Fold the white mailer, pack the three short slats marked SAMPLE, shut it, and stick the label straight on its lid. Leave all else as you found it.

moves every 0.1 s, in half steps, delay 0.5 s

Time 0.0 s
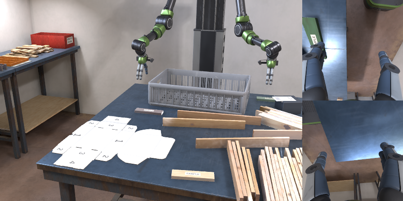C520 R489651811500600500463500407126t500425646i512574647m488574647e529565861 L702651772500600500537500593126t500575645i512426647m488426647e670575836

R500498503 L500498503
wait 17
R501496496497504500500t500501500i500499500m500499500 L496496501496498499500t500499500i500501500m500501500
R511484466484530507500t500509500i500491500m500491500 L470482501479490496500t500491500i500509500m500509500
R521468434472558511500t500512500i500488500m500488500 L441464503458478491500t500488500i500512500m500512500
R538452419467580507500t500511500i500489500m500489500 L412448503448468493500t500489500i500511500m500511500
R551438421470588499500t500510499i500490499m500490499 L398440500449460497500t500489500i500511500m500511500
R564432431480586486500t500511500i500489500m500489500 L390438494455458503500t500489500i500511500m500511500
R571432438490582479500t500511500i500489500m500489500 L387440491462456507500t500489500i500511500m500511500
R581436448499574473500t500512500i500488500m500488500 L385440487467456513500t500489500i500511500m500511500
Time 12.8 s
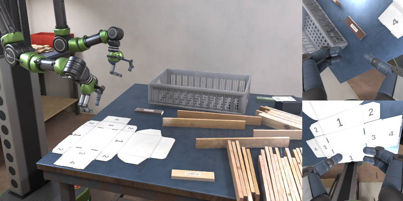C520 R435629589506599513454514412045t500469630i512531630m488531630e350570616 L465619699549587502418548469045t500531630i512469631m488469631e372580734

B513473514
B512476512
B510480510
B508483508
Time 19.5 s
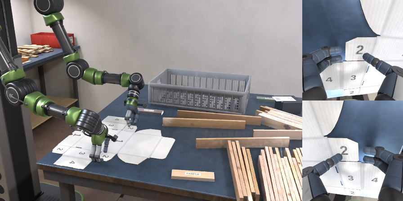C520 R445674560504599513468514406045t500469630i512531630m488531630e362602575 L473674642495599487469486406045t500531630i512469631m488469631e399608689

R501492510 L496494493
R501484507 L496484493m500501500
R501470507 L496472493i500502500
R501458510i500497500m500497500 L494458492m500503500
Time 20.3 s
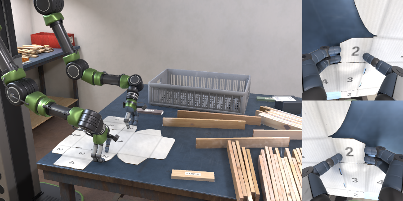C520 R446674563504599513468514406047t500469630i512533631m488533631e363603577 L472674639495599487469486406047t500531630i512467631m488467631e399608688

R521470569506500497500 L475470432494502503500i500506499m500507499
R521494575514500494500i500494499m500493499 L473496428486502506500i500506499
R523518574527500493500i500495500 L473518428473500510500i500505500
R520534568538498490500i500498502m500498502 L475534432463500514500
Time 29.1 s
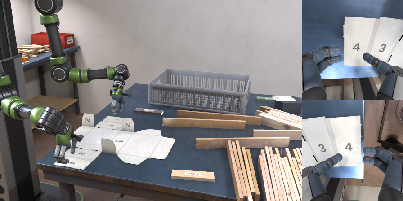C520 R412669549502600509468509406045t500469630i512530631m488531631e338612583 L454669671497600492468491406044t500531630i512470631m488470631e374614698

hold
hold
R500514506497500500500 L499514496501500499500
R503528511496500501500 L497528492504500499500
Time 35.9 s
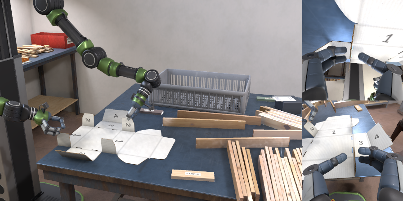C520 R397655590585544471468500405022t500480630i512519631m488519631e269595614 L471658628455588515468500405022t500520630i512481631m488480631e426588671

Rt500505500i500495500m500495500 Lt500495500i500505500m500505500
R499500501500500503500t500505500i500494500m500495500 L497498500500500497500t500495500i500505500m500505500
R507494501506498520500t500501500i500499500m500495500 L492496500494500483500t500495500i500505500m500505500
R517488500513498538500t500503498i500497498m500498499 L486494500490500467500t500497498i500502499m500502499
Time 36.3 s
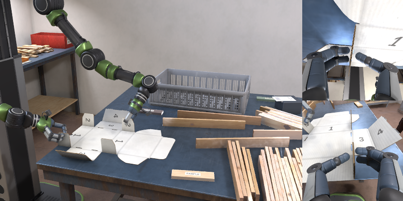C520 R400664589585544471468500405011t500486630i512513631m488514631e274599613 L468666629455588515468500405011t500514630i512486631m488486631e423590672

R525484497518500555500t500509493i500493495m500494495 L480492503484500456500t500492493i500506495m500506496
R527486493521502564500t500514489i500490493m500490492 L476490504484500450500t500486488i500511491m500509493
R530490490523502568500t500514489i500490494m500487491 L475490506483500449500t500485488i500514491m500510494
R533494487523502568500t500514490 L475492506482500448500i500514491m500511494
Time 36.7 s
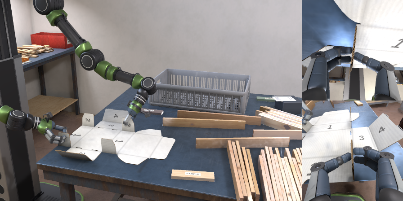C520 R400666589585545471468500405000t500491630i512508632m488508631e275599612 L467667630456589515468500405000t500509630i512492631m488491631e420593673

R535496487521502569500m500486491 L475496506482500448500m500511495
R535500487524500569500 L473498507482500448500i500515490
R535502490524500569500t500513491 L472500506483500449500
R535506490524500566500 L472500506483500452500
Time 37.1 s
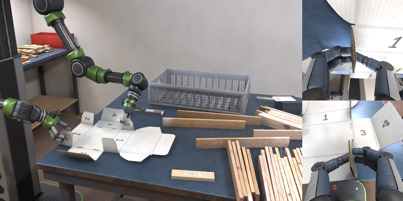C520 R404664589569569478469500405000t500492628i512507629m488509631e280603610 L465666630477597508468500405000t500507629i512491631m488492630e406603679

R533510493521500558500 L473502504484502456500
R531514494517500548500 L475506506486502463500
R527516496514500537500 L476508504489502469500
R523516497511500528500 L476510504490502476500
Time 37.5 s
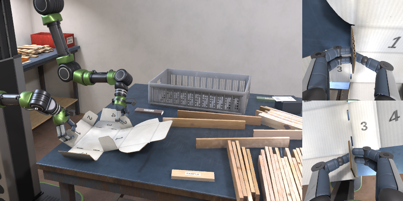C520 R409665587530595490468500405000t500493628i512507629m488509631e308612601 L462666631513599496469501405000t500507628i512491632m488492629e381612691

R518516499508500520500 L476512504494502483500
R514514500506500511500 L479514504496502490500
R510512501504500504500 L483514503497502494500
L486512500
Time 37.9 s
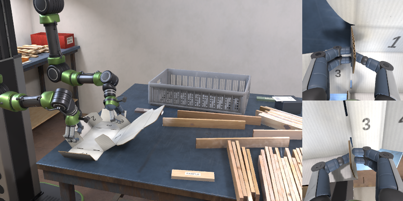C520 R413666585499600499468499405000t500493628i512507629m488509630e326614596 L459666632535593489469500405000t500507628i512491632m488492629e369614697

hold
hold
R506512500501496499500 L490514501497494497500t500487491i500515491
R510520499501492499500 L486516503497488492500
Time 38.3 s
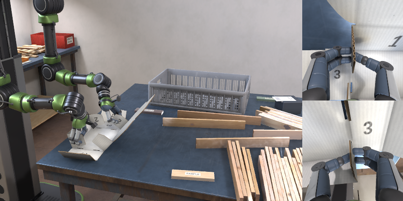C520 R416668584484599504468499405000t500493628i512507630m488509629e337613592 L457666633547587485469500405000t500507628i512491631m488492630e361614701

R510522496501490499500 L482520504496490487500
R508522497503490497500 L482522504494496486500
L479524504494500486500
Rt500512492i500488492m500488495 L479526504494502486500
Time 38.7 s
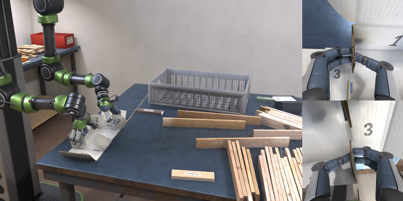C520 R416669584483598505469499405000t500493628i512507630m488509629e339612591 L456666633549586484469500405000t500507628i512491630m488492630e359613702

L480528503494502486500
L482528504494502486500
L484528501496502487500
L489526500497502489500
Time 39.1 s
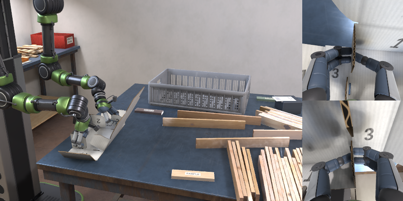C520 R418671583482598504474499404000t500493627i512508631m488508628e341612590 L454667634557581484474499403000t500507628i512492629m488492630e354613706

L492526500497502489500i500513493m500512492
Rt500512493i500487491m500489496 L494526500497502489500
hold
Lt500487490i500512495
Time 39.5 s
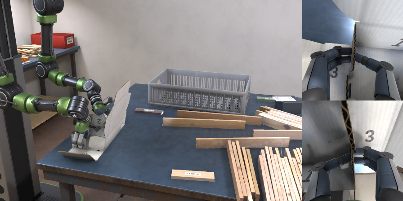C520 R418672583482598504474499403000t500493627i512508631m488508628e342612590 L452669635565574481474498403000t500506628i512492629m488492631e350612709

hold
hold
R500504500501500499500t500506497i500493496m500494498
R500496500500500497500t500500499i500499500m500499500
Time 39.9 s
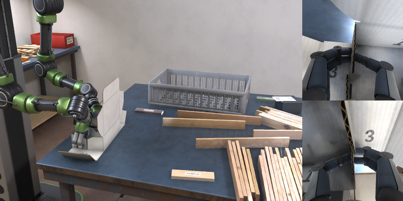C520 R418672583483598504474499403000t500493627i512508631m488508628e342612590 L451671635570568479473498404000t500506628i512491629m488492631e348611711

R497466503499500487500t500498500i500501500m500501500
R494432503496498476500t500497500i500503500m500503500
R503404494494498469500t500497500i500504499m500504500
R514398477494498466500t500492500i500509499m500508500
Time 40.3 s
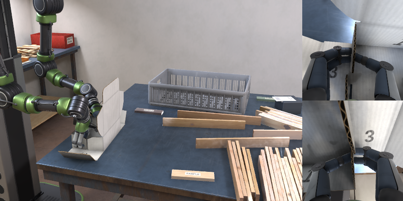C520 R418672583483598504474499403000t500493628i512508631m488508629e342612590 L451671635570569479473498404000t500506627i512491629m488492631e348611710

R520416438500500469500t500484501i500516499m500516501
R517444398509500472500t500481501i500517499m500518501
R502470374514502480500t500485501i500514500m500515501
R485492371518506487500
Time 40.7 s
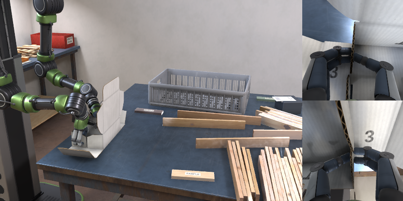C520 R418667583489599503474500403002t500490628i512509632m488509629e338613592 L451671635570569480473498404000t500506627i512491629m488492631e348611711

R477516384521508493500
R477542401521508493500
R487580439521508493500
R496606479523508492500
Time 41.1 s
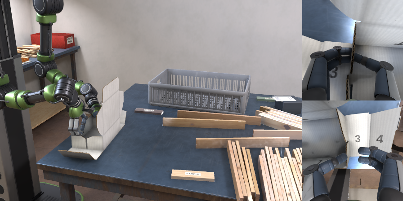C520 R421651574508600502475504403029t500477629i512523631m488522630e335613591 L451671635570569480473499404000t500506627i512491629m488491631e349611710

R507600527523506492500
R513572558521502493500
R518540572514502494500
R518514569508502497500
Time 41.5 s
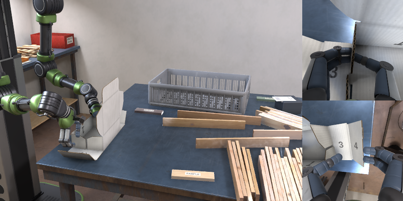C520 R418653553516598514472519406045t500468629i512530631m488530630e339611583 L451671635570569480473499404000t500506627i512491629m488491631e348611710

R517482562504504499500
R514456554501506499500
R513440547501508499500
R513434544501510499500
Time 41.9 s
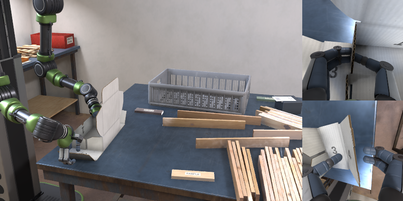C520 R418669554521594528470533411045t500468629i512531631m488531630e339611581 L451671635570569480473499404000t500506627i512491629m488491631e348611710

R516434547503510500500m500496500
R516438552504510499500m500493499
R518444558506510497500m500492499
R517450562507512496500m500492499
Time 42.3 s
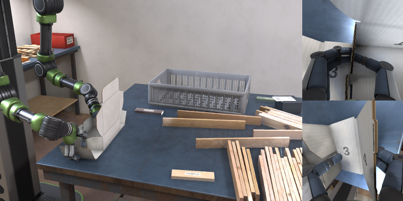C520 R422668565523592531468537413046t500468629i512531631m488532630e336612586 L451671635570569480473499404000t500506627i512491629m488491631e348611710

R518458561507512496500m500493500
R514468548511512494500m500495500
R503482494518514490500
R486492432527520482500
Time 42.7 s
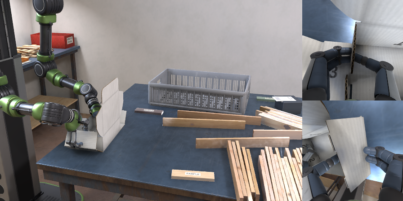C520 R424656573525592530463538415048t500468629i512531631m488536631e333613590 L451671635570569480473499404000t500506627i512491629m488491631e348611710

R472498381538526473500
R465500357545530463500m500500499
R463514353547534459500m500501500
R466528364540534460500m500503500
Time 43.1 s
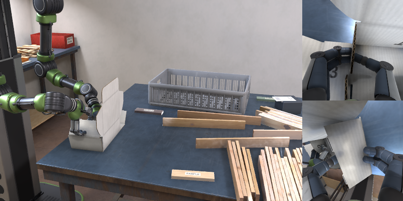C520 R427648583529590532459542419045t500468630i512531631m488529631e329614593 L451671635570569480473499404000t500506627i512491629m488491631e348611710

R476526408524526473500
R489516455511514486500
Rm500502500
hold
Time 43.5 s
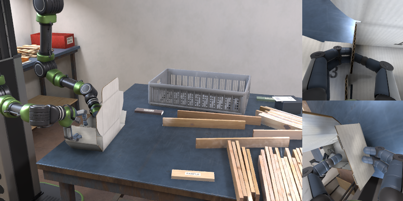C520 R424647567547576544456564437044t500468630i512531631m488527630e328614591 L451671635570569480473499404000t500506627i512491629m488491631e348611710

R501500501499500501500
R500506503
R503540517
R506572534
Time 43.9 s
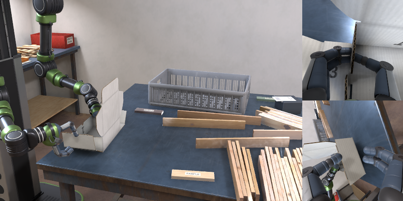C520 R419650549568556547462582457045t500468630i512531631m488530630e330613585 L451671635570569480473499404000t500506627i512491629m488491631e348611710

R511570554
R517540568500496500500
R518502581499492501500
R521474586497488503500
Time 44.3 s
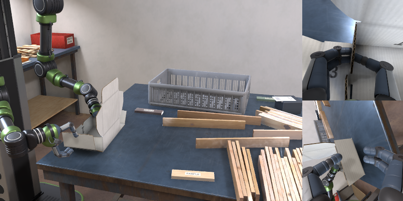C520 R419651549568557547461582457046t500468630i512531631m488531630e330613585 L451671635570569480473499404000t500506627i512491629m488491631e349611710

R520468588494486506500
R520472585493484507500
R520488579490482510500
R518498569489482511500t500499500
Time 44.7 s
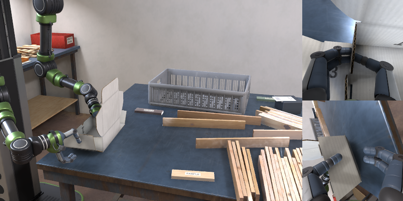C520 R421661557567557548461582457046t500468630i512531631m488531630e329613587 L451671635570569480473499404000t500506627i512491629m488491631e348611710

R513504547492486508500
hold
hold
R501500501
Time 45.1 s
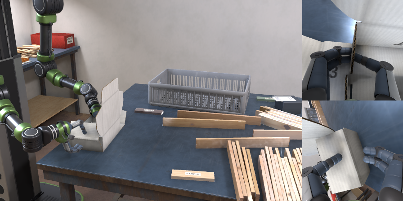C520 R425657574560561551463578450046t500468629i512531631m488531630e325614594 L451671635570569480473499404000t500506627i512491629m488491631e349611710

hold
R500502503496498501500t500504500i500495499
R501506507482490513500t500510500
R500512511465478524500t500510500i500495500
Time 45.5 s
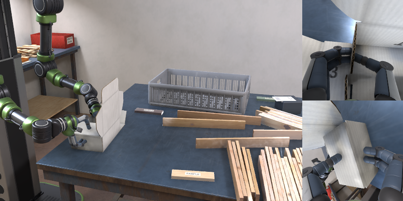C520 R427657581553566553463574444047t500468629i512531631m488531630e325614595 L451671635570569480473499404000t500506627i512491629m488491631e349611710

R503516511452472531500t500505500i500495500 L496516499499502501500
R500518508443470531500t500498500i500495500 L496512499500502506500
R500518503438472525500t500499500i500498500 L496510499500502506500
R499522501435474520500t500505498i500499499m500497499 L496506499500500506500
R497530500435478508500
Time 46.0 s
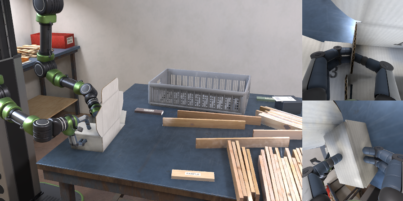C520 R427658582549571550462569438040t500472630i512527630m488531630e326614594 L451671635570569480473499404000t500506627i512491629m488491631e349611710

R499540499438484497500m500498500
R499548499448492484500m500499500
R500550500458500477500t500502500i500499500m500499500
R500536500473502482500
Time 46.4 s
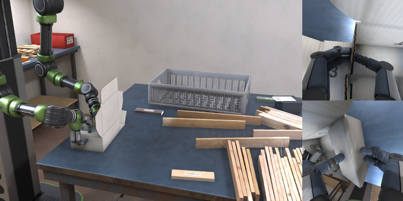C520 R426661583529590532465541416037t500473630i512523630m488531630e330614593 L451671635568571480473499404000t500506627i512491629m488491631e349611710

Rm500499500
R500508497496502496500
hold
hold
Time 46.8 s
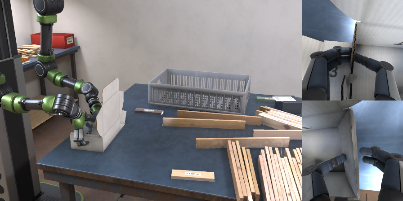C520 R427667582526597499474506404030t500479627i512523630m488529630e327614595 L451671634567572480473498404000t500506627i512491629m488491631e349611710

hold
R497510494500500492500
R497514492497500486500 L499506499
R494514489496500482500
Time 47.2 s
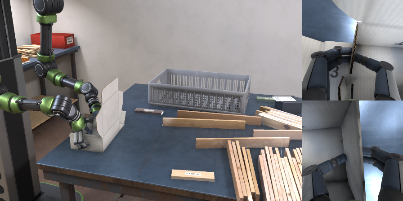C520 R427671582534593487473496404029t500480627i512522629m488528630e321614597 L450671634567571480473498404000t500506627i512492629m488491631e349611710

R494512486496500482500m500499500
R494508489497502486500t500503500i500498500m500498500
hold
Rt500504500m500498500
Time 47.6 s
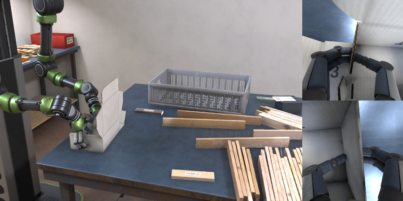C520 R427671582535593487473496404028t500480627i512522629m488528630e321614597 L450671634567571480473498404000t500506627i512492629m488491631e349611710

Rt500505499i500497499m500497499
R500500500500500500500t500505499i500497499m500497499 L500500500500500500500
Rt500506498i500496499m500496499
Ri500496499
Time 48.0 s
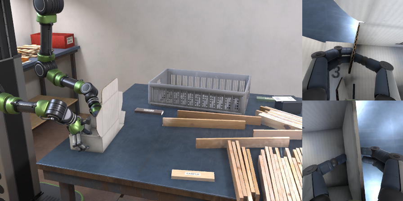C520 R427673580545588484473497404027t500480627i512521629m488527630e316614599 L450671634567571480473498404000t500506627i512493629m488491631e349611710

Rt500506498i500494498m500497499
Rt500506498i500493498m500497500
R497500500t500507498m500497500
R496502499t500507497i500492497m500496499 L500504500500500503500
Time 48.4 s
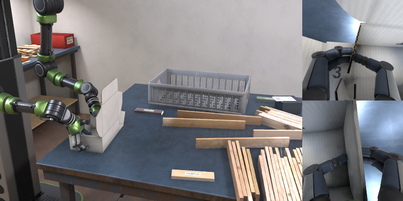C520 R427673580545588484472496404023t500482627i512520629m488525629e315614599 L450671634567571480473499404000t500506627i512493629m488491631e349611710

R494504497t500508496i500491497m500496499 L500506500499500504500
Rt500509496i500491497m500496499
Ri500491497m500496499
Rt500510495i500491497m500496499 Lt500488492m500514491
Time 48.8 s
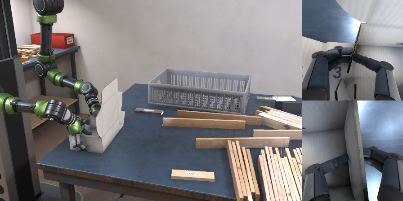C520 R427673580545588484472497404019t500484627i512520629m488521628e316614599 L450671634567571480473499404000t500506627i512493629m488491631e349611710

Rt500510495i500490497m500495499
Rt500511494i500490496 L499506501
Ri500489496m500495498
R497502500501500499500t500512493i500489496m500494498
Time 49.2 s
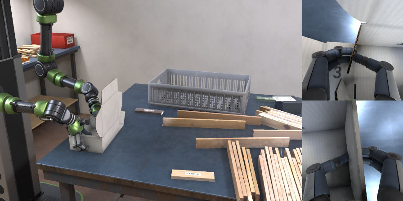C520 R427673580545588484472497404016t500485627i512518629m488519628e315613599 L450671634567572480472498404000t500506627i512493629m488490631e349611710

R497502500500500494500
Rt500512492i500488495m500494498
R499502501
Rt500513491i500488495m500494498
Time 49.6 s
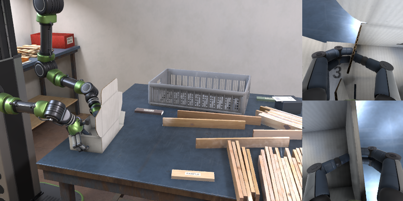C520 R427673579545588484472496404013t500487627i512517629m488518628e315613599 L450671634566572480472498404000t500506627i512493629m488490631e349611710

hold
hold
R499508501500500494500
R499512501499500493500
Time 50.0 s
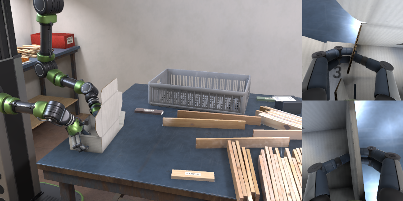C520 R426673579547587483472497404011t500488627i512516629m488517628e314613599 L450671634566572480472498404000t500506627i512493629m488490631e349611710

R499506501500500497500
R500498503501498504500
R500496503
hold
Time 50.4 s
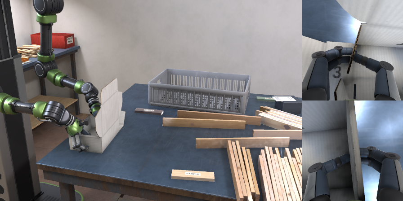C520 R426673579547587483472497404010t500489627i512516628m488516627e314613600 L450671634566572480472498404000t500506627i512493629m488490631e349611710

R500496503
L499506501
hold
hold
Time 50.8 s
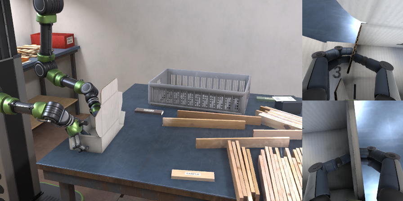C520 R426674579548586483472497404009t500489627i512515628m488516627e314613600 L450671634566572480472498404000t500506627i512493629m488490631e349611710

hold
R501500501
R500508503499500493500
R500516503497500486500
R499522501497500483500
R499530501497498486500
R497530503499498487500
